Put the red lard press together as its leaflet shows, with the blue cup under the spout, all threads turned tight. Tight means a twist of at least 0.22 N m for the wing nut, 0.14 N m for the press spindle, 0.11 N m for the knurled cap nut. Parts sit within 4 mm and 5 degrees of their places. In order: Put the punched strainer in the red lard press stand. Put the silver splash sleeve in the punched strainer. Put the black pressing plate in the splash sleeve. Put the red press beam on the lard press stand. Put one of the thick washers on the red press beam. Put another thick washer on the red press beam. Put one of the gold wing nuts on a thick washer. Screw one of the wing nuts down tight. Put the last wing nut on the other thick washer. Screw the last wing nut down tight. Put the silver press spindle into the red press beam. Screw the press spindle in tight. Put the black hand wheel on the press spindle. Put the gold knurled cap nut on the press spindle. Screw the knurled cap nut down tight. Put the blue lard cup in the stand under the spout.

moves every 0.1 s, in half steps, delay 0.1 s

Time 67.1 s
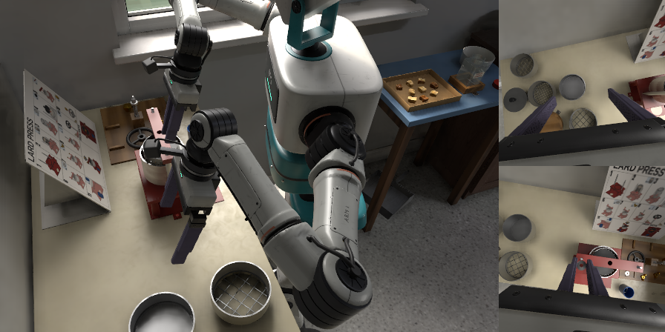C546 R457678451473596489463500593023e464616533 L470673377467594490470500595128e536629326

R477518491
R482524493
R494526496
R500532500
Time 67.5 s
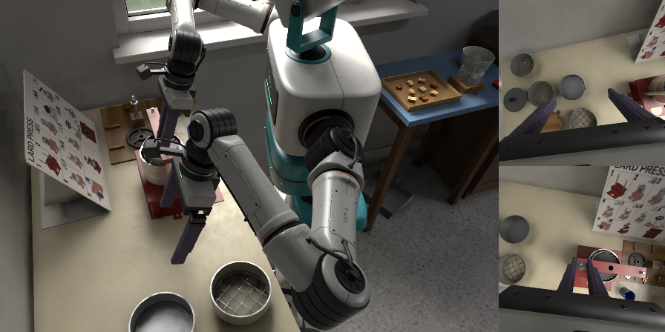C546 R453682450473596489463500593023e463619532 L470673377467594490470500595128e536630326

R500534500
R500526500
R500516500
R500512500
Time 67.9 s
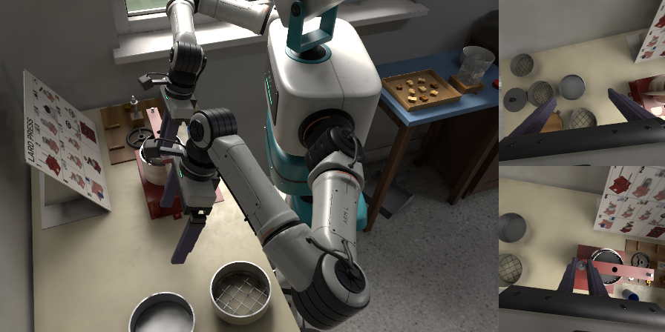C546 R454688450472596489463500593023e462622532 L470673377467594490470500595128e536630326

R500512500
R500512500
R500510500
hold
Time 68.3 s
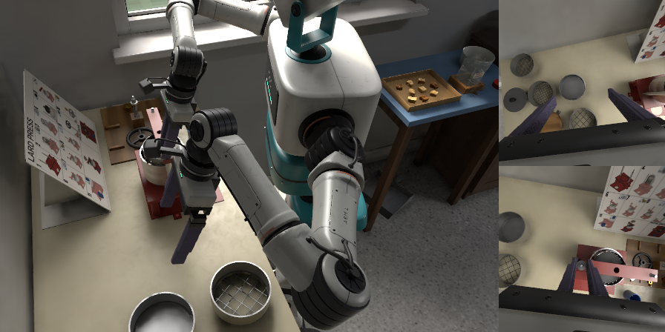C546 R454691450473596489463500593023e462624532 L470673377467594490470500595128e536630326

hold
hold
R500500500500500500510
hold
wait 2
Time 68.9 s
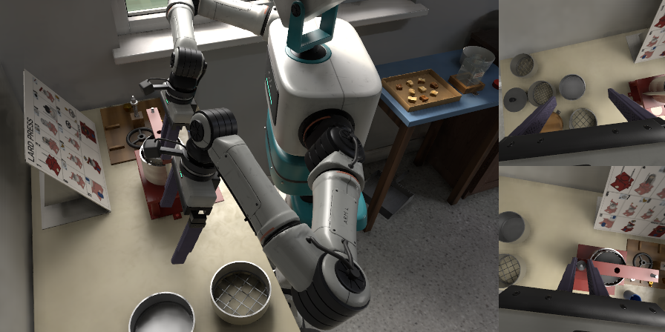C546 R454691450472596489463500593033e462624532 L470673377467594490470500595128e536630326

hold
hold
R504490502
R508472504
R511452513
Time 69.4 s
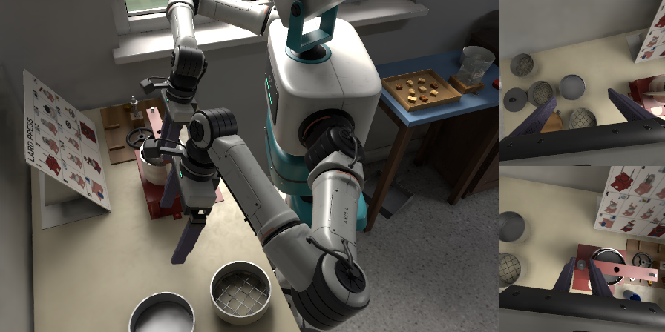C546 R454690450473596489463500593033e462624532 L470673377467594490470500595128e536630326

R514438527
R505446554
R491472587
R481492611
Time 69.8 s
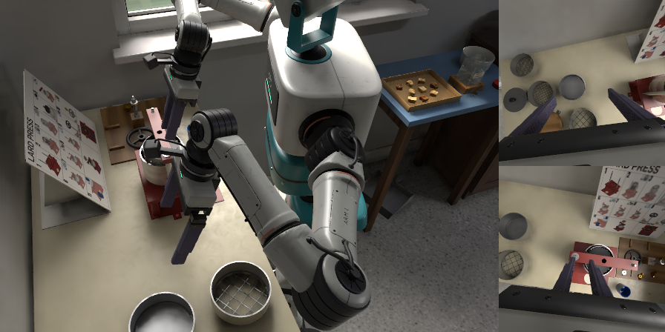C546 R456679459472595489463500593033e465619539 L470673377467594490470500595128e536630326

R475502620e545518619
R475512622
R477522620
R477534612
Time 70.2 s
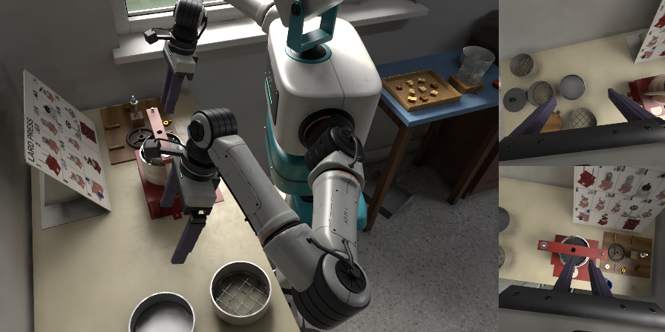C546 R451680485472595488463501593033e475623564 L470673377467594490470500595128e536630326

R478548600
R481564587502502500500
R485578579
R486592567
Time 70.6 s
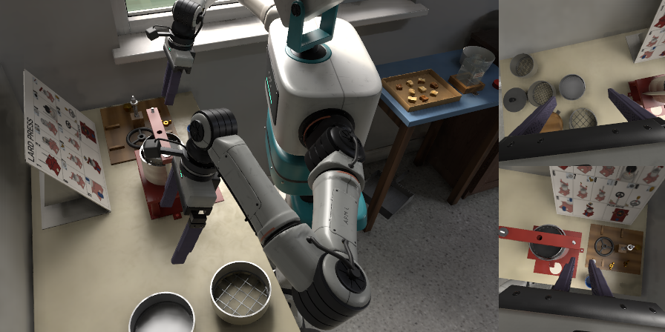C546 R447692506473596489464501593033e490633583 L470673377467594490470500595128e536630326

R489604557e546532531
R491612547e535526520
R490618539
R490614531
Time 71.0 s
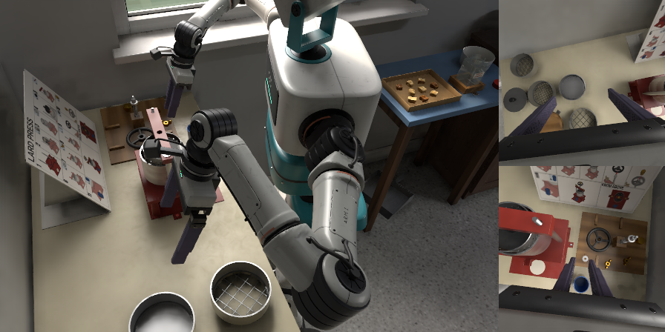C546 R445715518473596489464500593033e500641590 L470673377467594490470500595128e536630326

R489602519
R488580507
R488554499
R492530496
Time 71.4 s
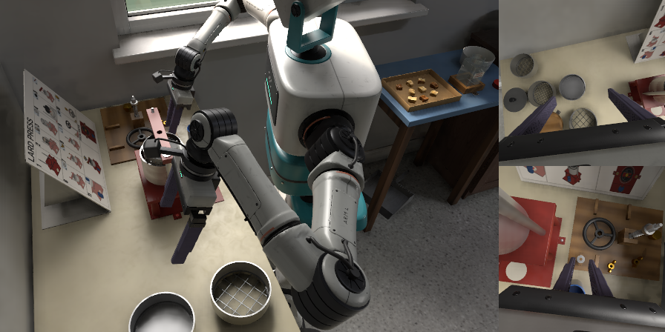C546 R443736522473596489464500593033e500647589 L470673377467594490470500595128e536630326

R496512498
hold
hold
R498514496
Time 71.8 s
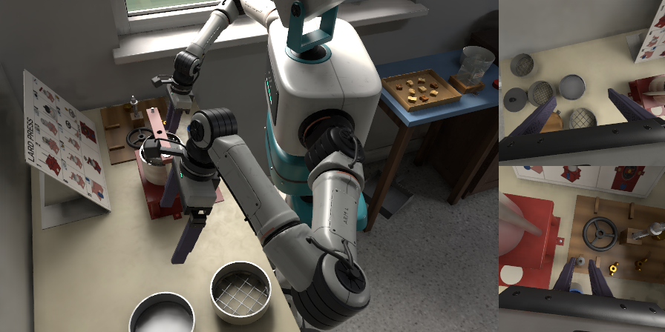C546 R442738521473596489464500593033e498649588 L470673377467594490470500595128e536630326

R494528494
R494528494
R494518496
R496516498
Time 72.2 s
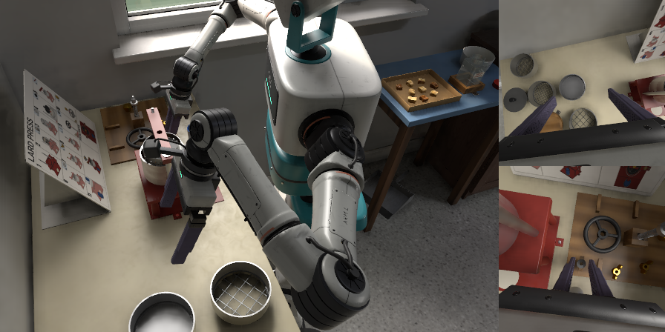C546 R441743520473596489464500593033e496650587 L470673377467594490470500595128e536630326

R496516498
hold
hold
R500500500
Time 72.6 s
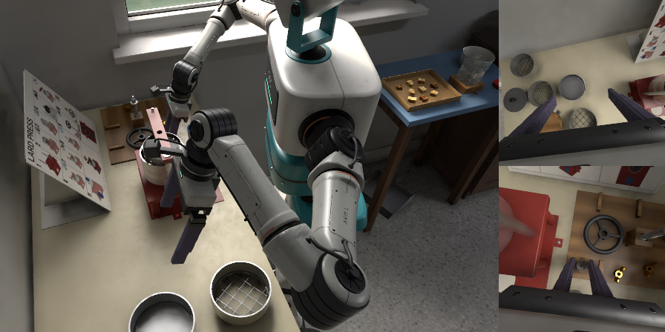C546 R440745520473596489464500593033e495652586 L470673377467594490470500595128e536630326

hold
hold
hold
R500500500500500500479
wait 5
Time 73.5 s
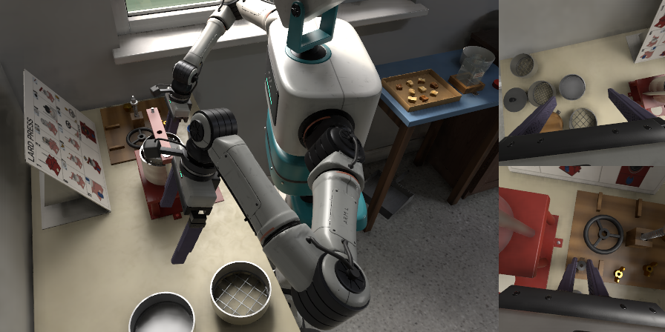C546 R440746520472596489464500593023e495652586 L470673377467594490470500595128e536630326

R502490502
R506474504
R512450503e513478509
R516426501e517468513
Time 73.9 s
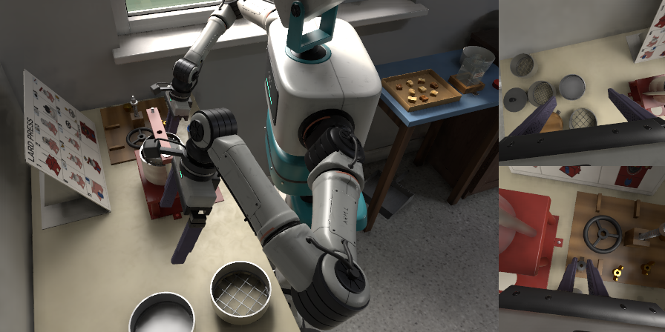C546 R440743520472595489464500593023e496651587 L470673377467594490470500595128e536630326

R514406495
R507394488
R501388480
R498386474
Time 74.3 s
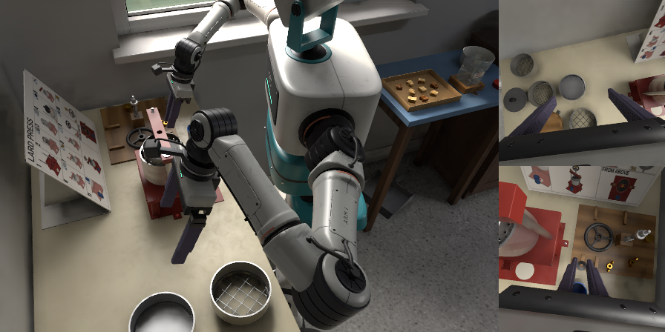C546 R443723519472595489464500593023e500644590 L470673377467594490470500595128e536630326

R498386472
R498386472e475460484
R496386470e471452478
R496388464500500498500
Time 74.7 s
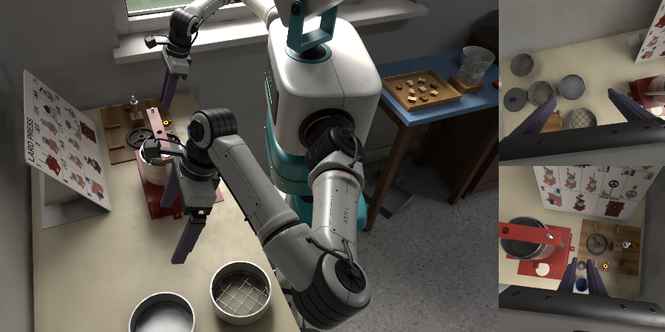C546 R443698514472595489464500593023e496637588 L470673377467594490470500595128e536629326

R495398456
R495410448
R495432444
R492456442
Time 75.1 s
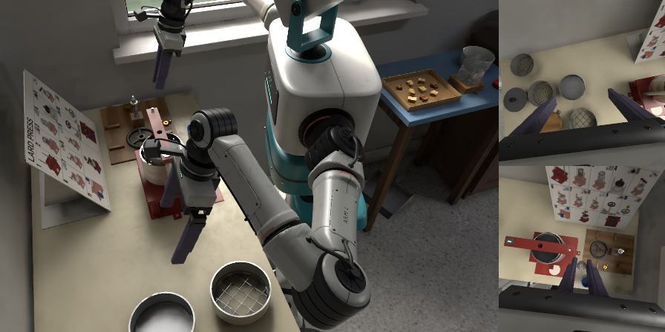C546 R442676505473596489464500593023e488627580 L470673377467594490470500595128e536630326

R493490452
R496522470
R499540488
R500538498
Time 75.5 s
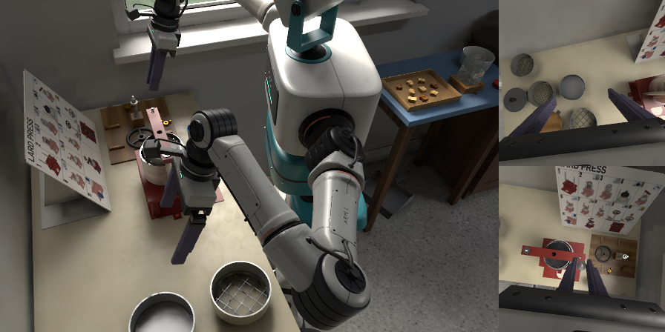C546 R440673495473596490464500593023e480624572 L470673377467594490470500595128e536630326

R500526500
R500512500
hold
hold
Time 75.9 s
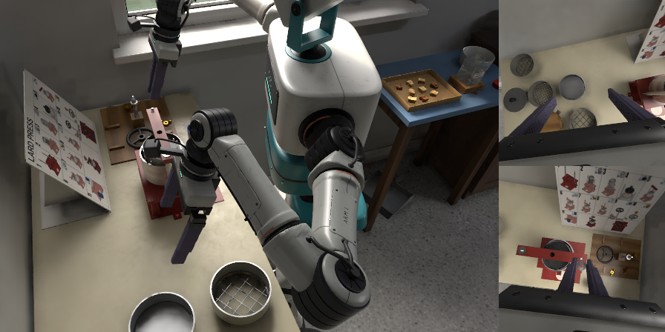C546 R440678494473596489464500593023e480627572 L470673377467594490470500595128e536630326

R488510493e496496494
R475518489
R481524491
R494528496
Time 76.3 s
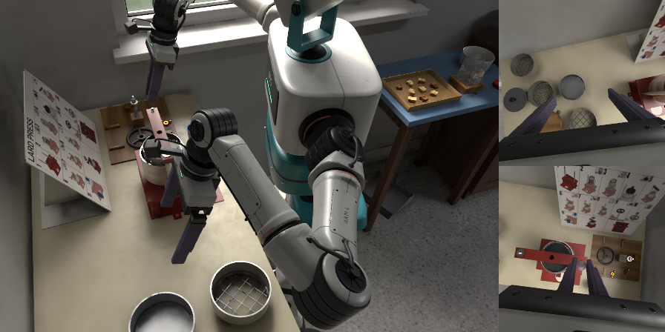C546 R438680493473596489464500593023e479626571 L470673377467594490470500595128e536630326

R500530500
R500532502
R500526500
R500516500
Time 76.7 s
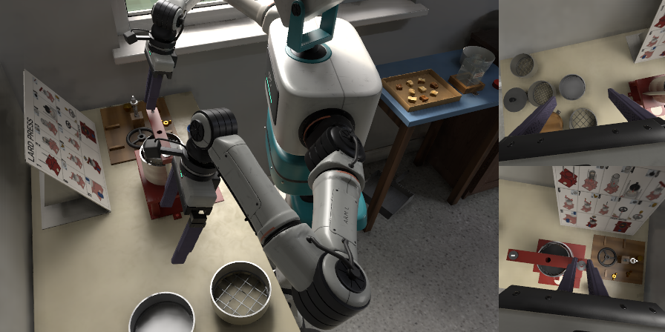C546 R437687493473596489464500593023e479629571 L470673377467594490470500595128e536630326

R500512500
R500510500
R500510500
R500510500
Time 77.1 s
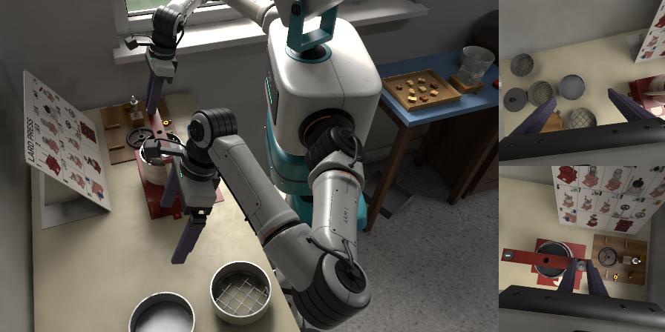C546 R437690493473596489464500593023e478631571 L470673377467594490470500595128e536630326

R500508500
hold
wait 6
R500502500500500500510
hold
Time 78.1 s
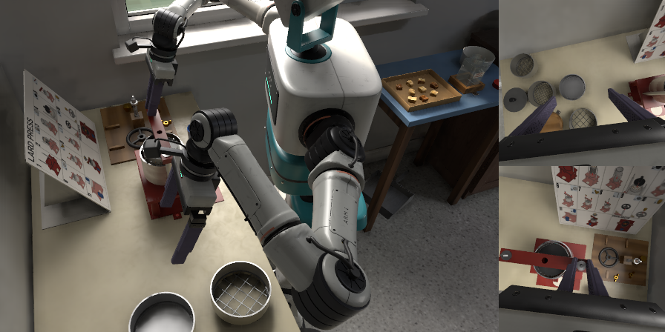C546 R437692493473596489464500593023e478631571 L470673377467594490470500595128e536630326

hold
R500502502
R502490504
R508472505
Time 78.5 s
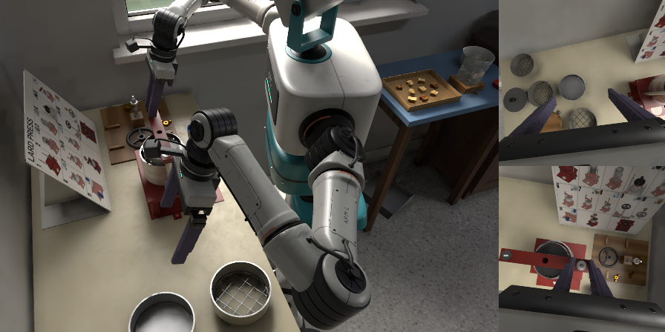C546 R437692493473596489464500593033e478631571 L470673377467594490470500595128e536630326

R512452507500500500503
R517436513502504498500
R512450527504506498500
R501484546504508500500
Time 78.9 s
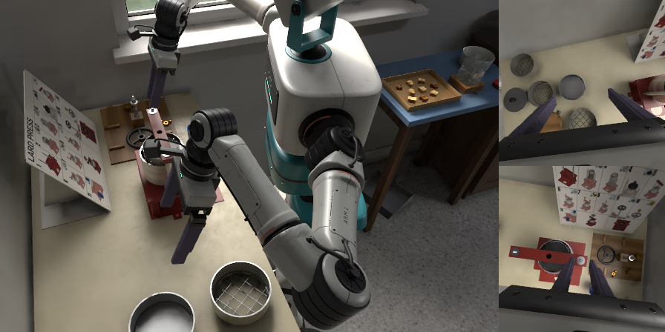C546 R440682495473596490465500594036e480628573 L470673377467594490470500595128e536630326

R490526567504510502500
R483562585506514504500e543526545
R482582591506518506500
R483590589504520504500
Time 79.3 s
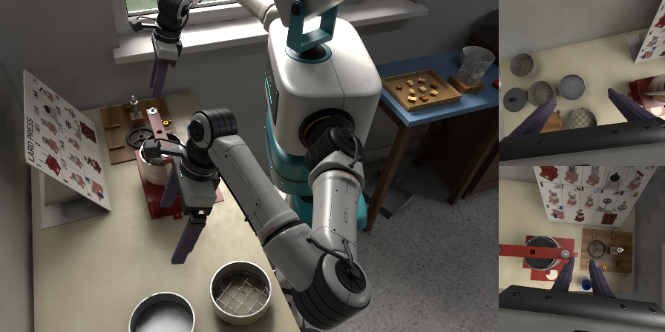C546 R438686509472596496472496596036e487630580 L470673377467594490470500595128e536630326

R485596585502520502500
R485598585502520500500
R487598583499518490500
R493600581496516472500
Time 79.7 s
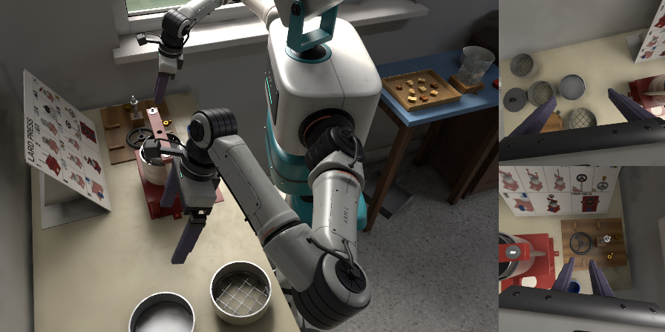C546 R435707528470595502487494599036e497639588 L470673377467594490470500595128e536630326

R498598568496514462500e485518491
R503590546496512462500e469516480
R504574526496508472500e467514478
R503554512e479514485
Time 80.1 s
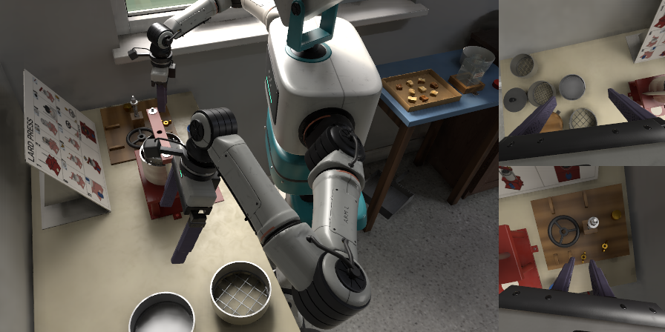C546 R435728542495600500497499600036e496643587 L470673377467594490470500595128e536629326

R500528502
R500510500
hold
hold
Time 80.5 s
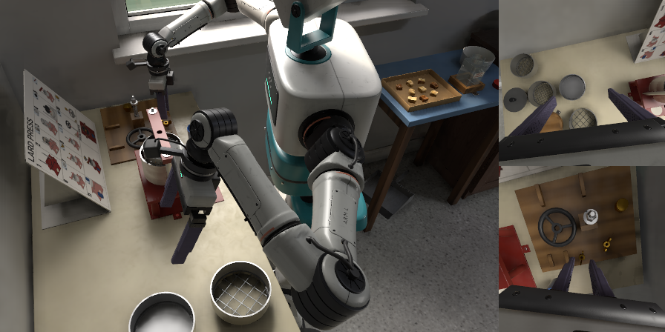C546 R435736544500600500499500600036e493645585 L470673377467594490470500595128e536630326

hold
R500516500
R498532500502502500500
R500544500
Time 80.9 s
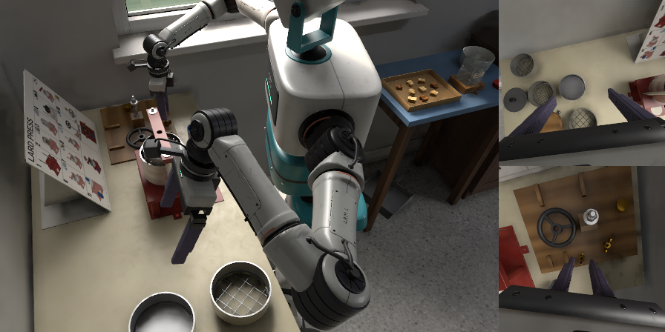C546 R435738544500600500499500600036e493646585 L470673377467594490470500595128e536630326

R500548498500500500500
R500538500
R498524500
R500510500
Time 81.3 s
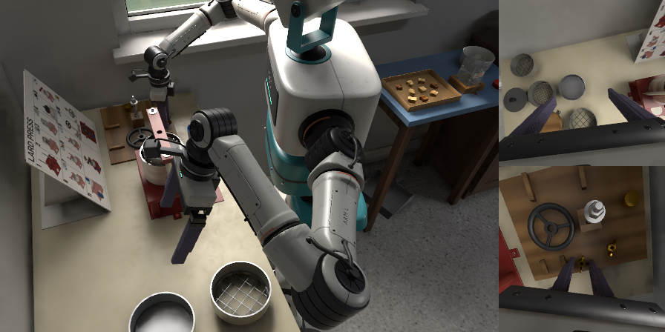C546 R435747544500600500499500600036e491649583 L470673377467594490470500595128e536630326

hold
R500500500
hold
R500500500500500500464
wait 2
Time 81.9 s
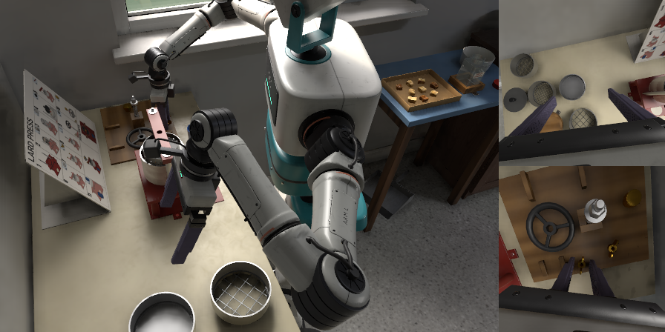C546 R435748543500600500499500600036e491650583 L470673377467594490470500595128e536630326

hold
hold
hold
R500496500
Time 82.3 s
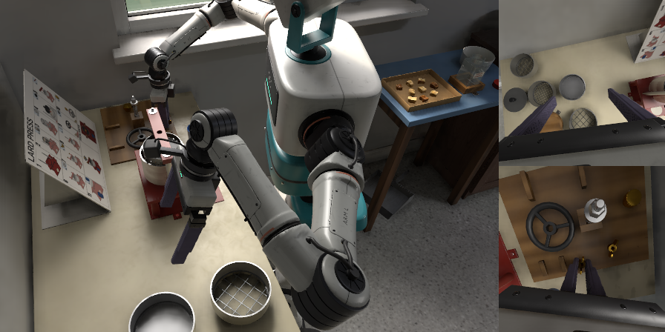C546 R435748544500600500499500600017e491650583 L470673377467594490470500595128e536630326

R500480500
R500458498500496502500
R497430490503480516500
R495408480508462530500
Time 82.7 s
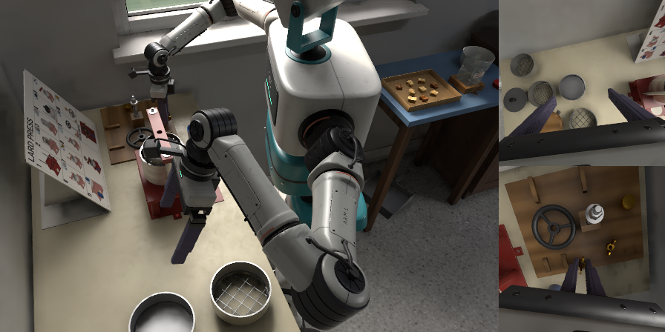C546 R434741543498600501496499600017e492648584 L470673377467594490470500595128e536630326

R498402462512448537500
R501406446516440535500
R504408436515432521500e500474502
R510410435516426505500e485470491
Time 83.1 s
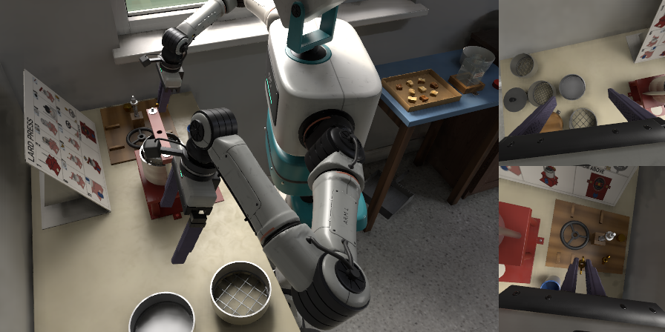C546 R434720534471596504458484589017e499643589 L470673377467594490470500595128e536630326

R512414435518426499500e475468486
R512420437518426499500e471468480
R512422439518424499500
R512424441518424499500
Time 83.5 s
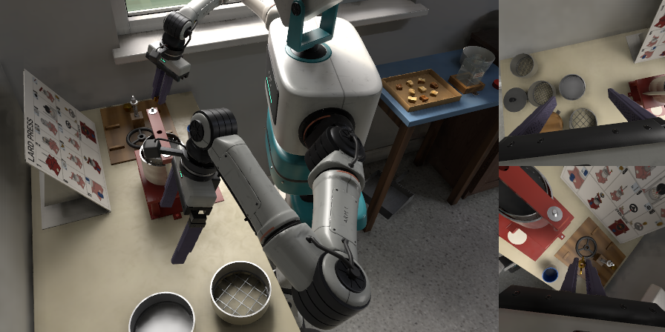C546 R437702520469595500417473550017e495636586 L470673377467594490470500595128e536629326

R514428439518426501500
R514432435518426501500
R514436429518424501500
R515442425516424503500e465460456
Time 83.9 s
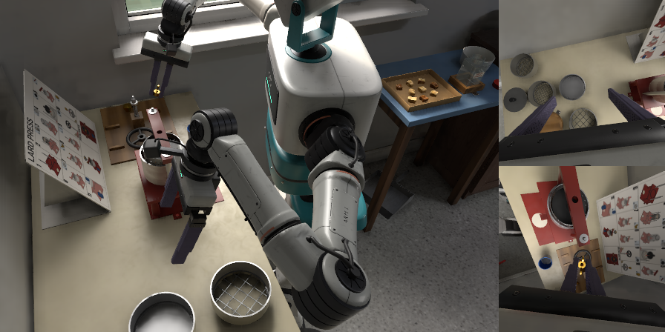C546 R439686506470595496405470493017e487629580 L470673377467594490470500595128e536630326

R517448421514426505500
R519452417514426505500
R518460409514424505500
R520468401514424505500
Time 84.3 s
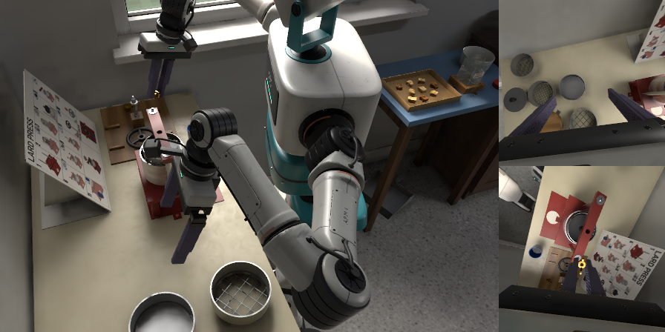C546 R443674488471595490426471440017e479621569 L470673377467594490470500595128e536630326

R524476394512426503500
R525482390514428499500e460478408
R530492394521432483500e461480382
R532502404526440470500
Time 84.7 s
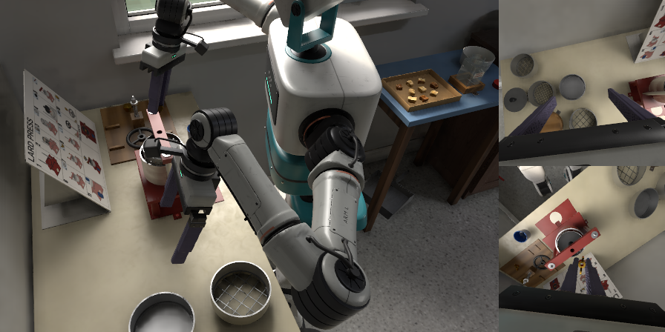C546 R448670465479597487470481407017e470616551 L470673377467594490470500595128e536630326

R526520426524454472500
R517534451517466481500
R509540477507480492500
R504536494
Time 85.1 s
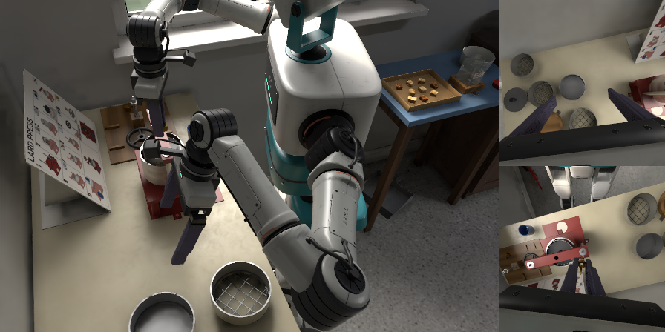C546 R453675451500600500499500400017e463617526 L470673377467594490470500595128e536630326

R500522500
hold
hold
hold
hold
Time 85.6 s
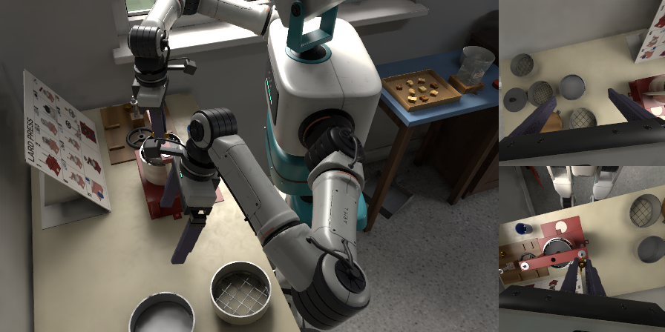C546 R453679450500600500500500400017e463619525 L470673377467594490470500595128e536630326

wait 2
R498498502
hold
R500500500
hold
R502502500
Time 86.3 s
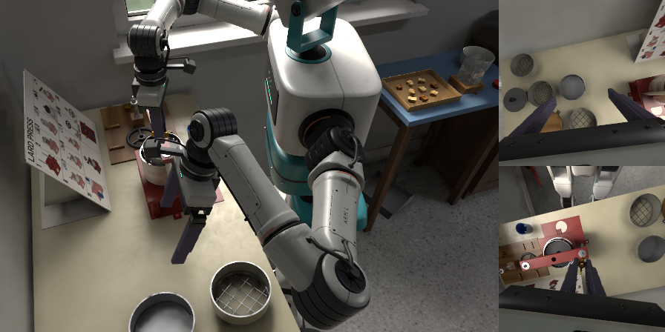C546 R453678451500600500500500400017e463619525 L470673377467594490470500595128e536630326

R510510499500498498500
R518518501
R514524501
R504526500
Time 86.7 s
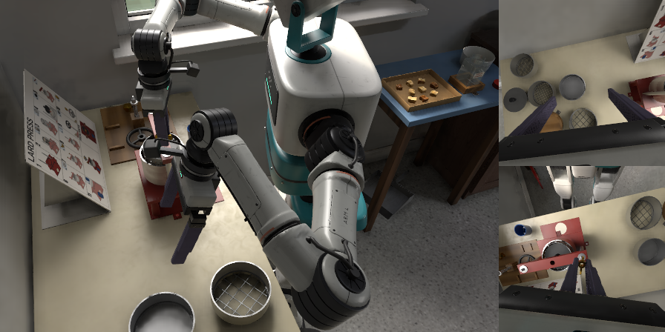C546 R455681451500600500501500400017e462620525 L470673377467594490470500595128e536630326

R500532498
R500534500
R500526500
R500514500
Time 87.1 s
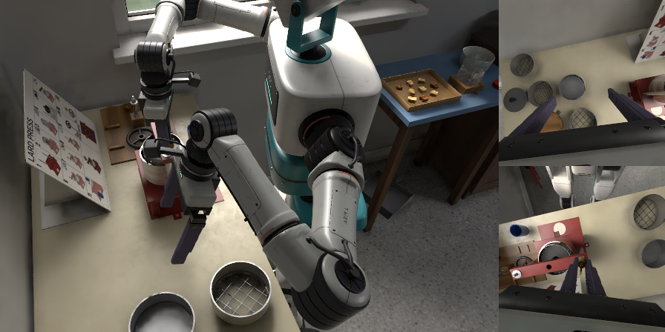C546 R455688451500600500501500400017e462624525 L470673377467594490470500595128e536630326

R500510500
R500508500
R500506500
hold
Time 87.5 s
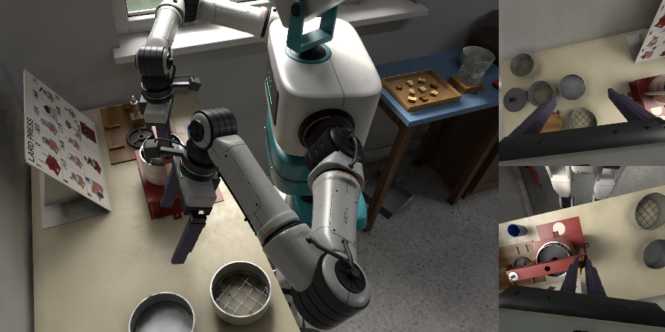C546 R455690451500600500501500400017e461625526 L470673377467594490470500595128e536630326

hold
R500502500500546500500
R500502500500594500500e504482500
R500502500500610500500
R500502500500610500500
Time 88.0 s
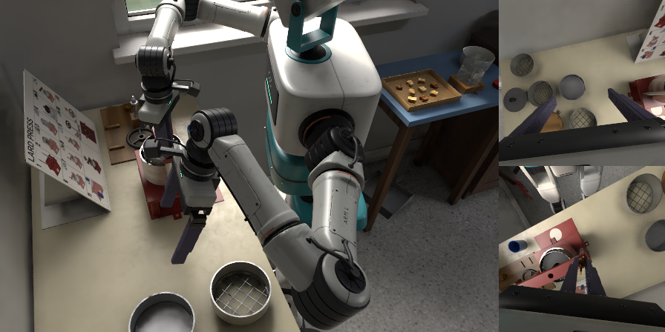C546 R455690451500600500467500405017e462623526 L470673377467594490470500595128e536630326

R500502500500610500500
R500502500500604500535
R500502500500564500500
R500502500500522500500
